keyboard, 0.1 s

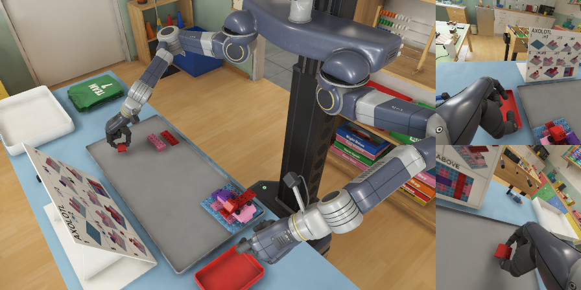R -400 821 935, 0 100 0, -98 0 -18, 15, tips 15 25 124, 16 66 125, 7 44 65, -9 41 58, -21 41 52. L 45 699 450, -40 73 56, 74 -10 66, 15, tips 17 -26 107, 17 -67 108, 6 -44 74, -10 -40 66, -22 -39 59. Base. Camera 1649, -3 67 74, 100 4 0

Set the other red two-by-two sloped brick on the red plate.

R> d15 r8 s10 q4 x15
